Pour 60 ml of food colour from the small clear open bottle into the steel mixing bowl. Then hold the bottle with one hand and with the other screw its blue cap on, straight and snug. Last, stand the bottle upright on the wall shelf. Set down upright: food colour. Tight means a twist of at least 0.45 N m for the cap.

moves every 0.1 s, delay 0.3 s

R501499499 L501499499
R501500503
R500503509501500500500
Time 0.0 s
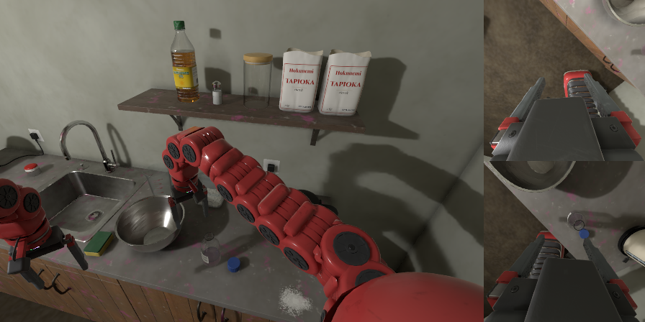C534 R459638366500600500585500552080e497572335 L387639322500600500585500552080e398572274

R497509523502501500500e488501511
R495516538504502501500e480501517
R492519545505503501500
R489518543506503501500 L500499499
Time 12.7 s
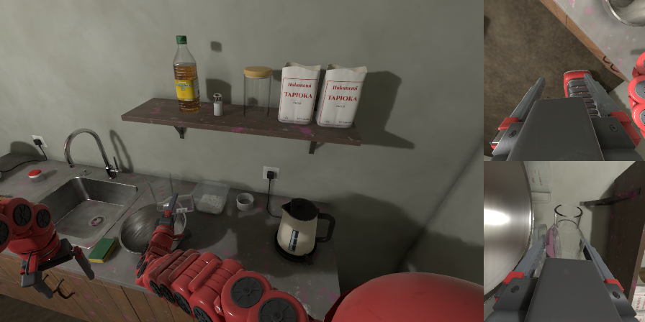C534 R433659411501503600512401503070e459624315 L387650322500600500585500552080e399582274

hold
hold
hold
hold
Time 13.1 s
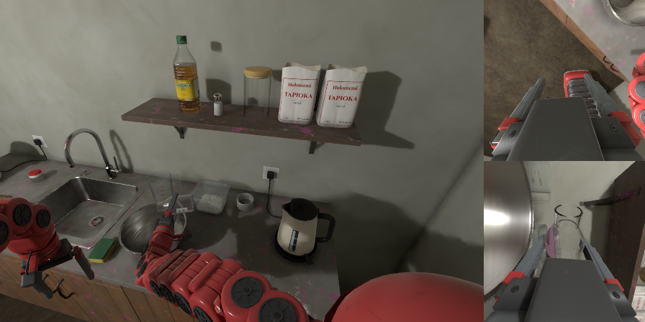C534 R433659411501503600512401503070e459624315 L387650322500600500585500552080e399582274

hold
R501498499501500496500
R500498499501500493500
R500498498502499491500
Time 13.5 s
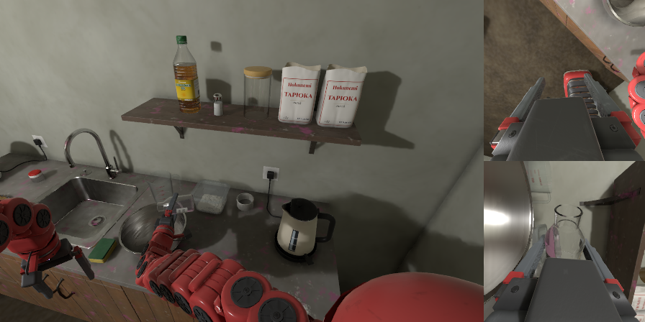C534 R433659411501503600512401503070e459624315 L387650322500600500585500552080e399582274

R501498498502499491500
R503499498502500491500
R503498498503500492500
R502498497503500493500
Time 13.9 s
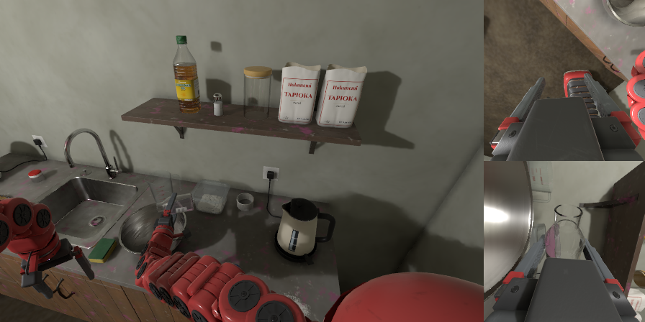C534 R432659411501501600504400501070e459626314 L387650322500600500585500552080e399582274

R503497498503500493500
R502497498502500494500
R502496498502500494500
R502497498502500495500
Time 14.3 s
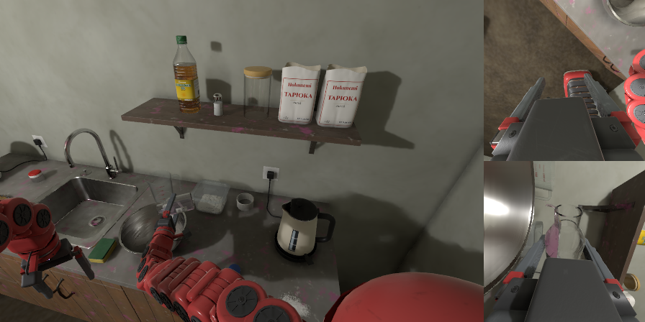C534 R432659411501498600495400499070e459629314 L387650322500600500585500552080e399582274

R502497498502500495500e504518491
R503497497501500496500e506520491
R503496496501499497500e507518492
R504495497501500498500e507513495
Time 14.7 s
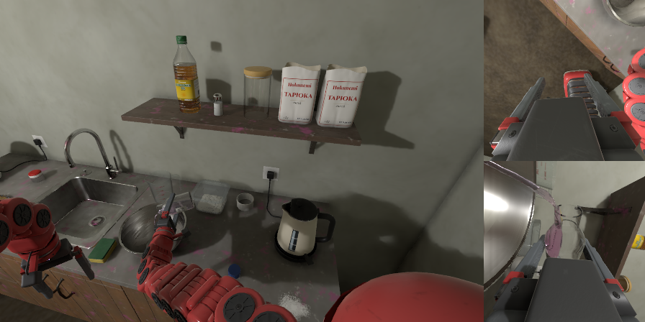C534 R432659411501497600488401497070e459632312 L387650322500600500585500552080e399582274

Re504508498
hold
hold
R503497498
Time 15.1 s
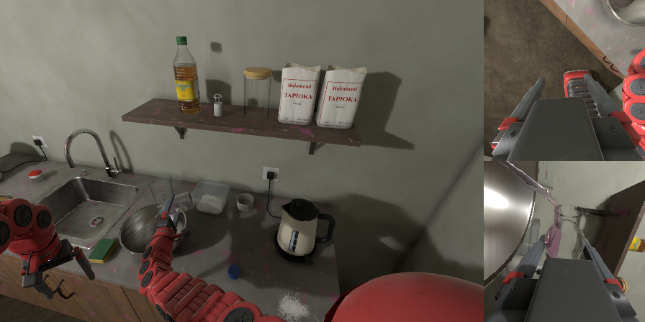C534 R432660411501496600485401496070e462638309 L387650322500600500585500552080e399583274

hold
hold
hold
hold
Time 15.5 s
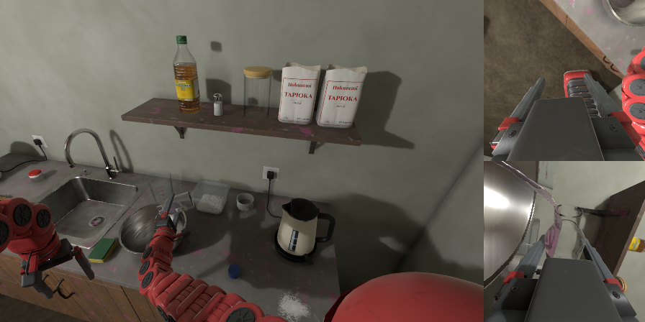C534 R432659411501496600485401496070e462639309 L387650322500600500585500552080e399582274

hold
hold
hold
hold
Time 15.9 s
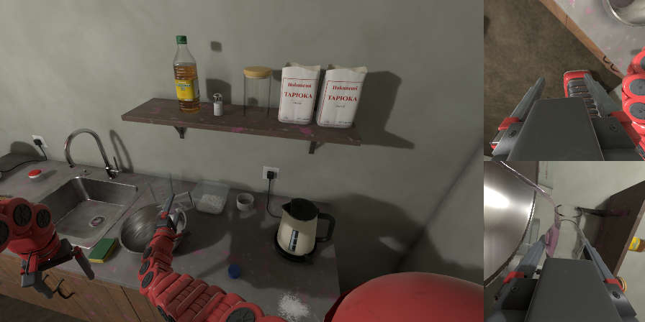C534 R432659411501496600485401496070e462640309 L387650322500600500585500552080e399582274

hold
hold
hold
hold
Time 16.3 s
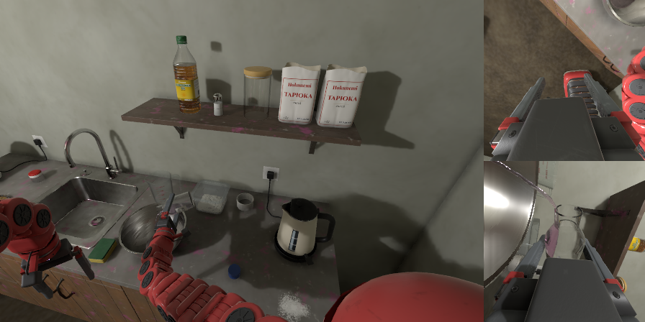C534 R432659411501496600485401496069e462639309 L387650322500600500585500552080e399582274

hold
hold
hold
hold
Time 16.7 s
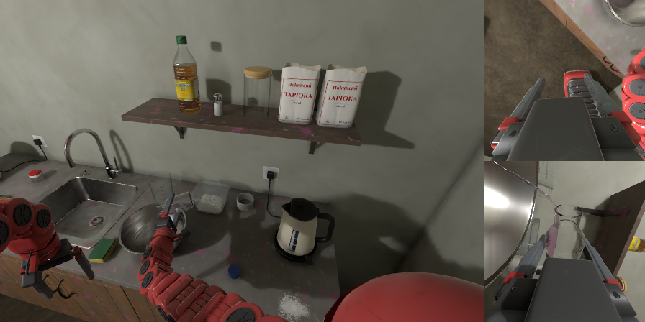C534 R432659411501496600485401496069e462639309 L387650322500600500585500552080e399582274

hold
hold
hold
hold
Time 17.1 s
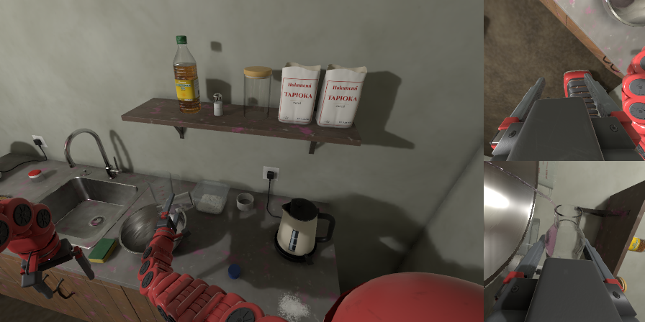C534 R432659411501496600485401496069e462639309 L387650322500600500585500552080e399582274

R503496498500500501500
R503495498499502505500
R504493498497504511500
R504490498495507520500
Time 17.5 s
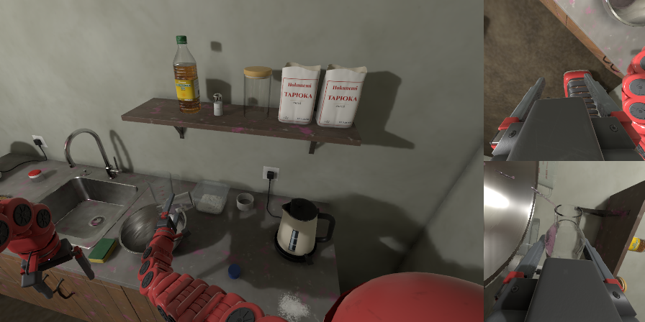C534 R432659411501496600485401496069e462639309 L387650322500600500585500552080e399582274

R504488498493509527500
R505485497493510531500e488484498
R504482497493510533500e492489497
R504480496494510534500
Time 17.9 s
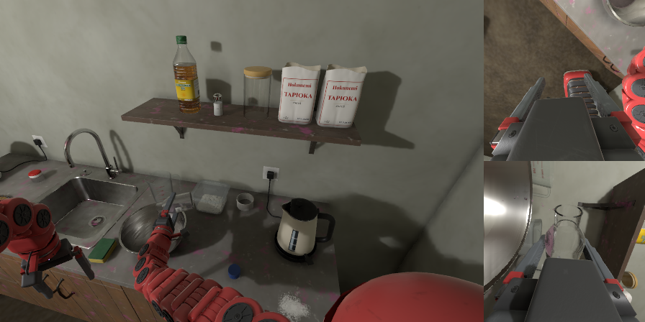C534 R432658411506500600499400500069e460635310 L387650322500600500585500552080e399582274

R504480496496509534500
R504481497497509533500
R504482498498508533500
R502483499498508534500
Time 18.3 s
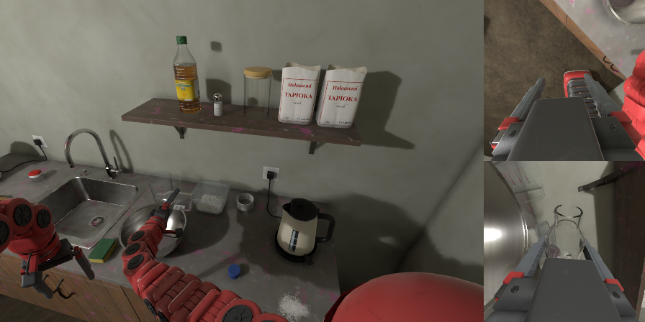C534 R433653411515513598538408506069e457631309 L387650322500600500585500552080e399583274

R501487498499507534500
R501488499500507534500
R500491498500506534500
R500492499501505534500
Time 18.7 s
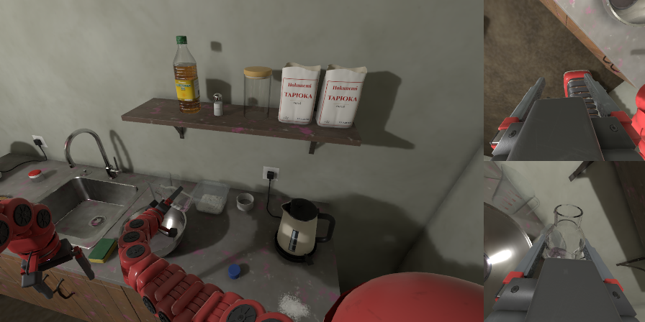C534 R433648411518523596571430503069e457629309 L387650322500600500585500552080e399583274

R500492499501505533500
R500494499502504531500
R500495499502503528500
R500497499502502523500
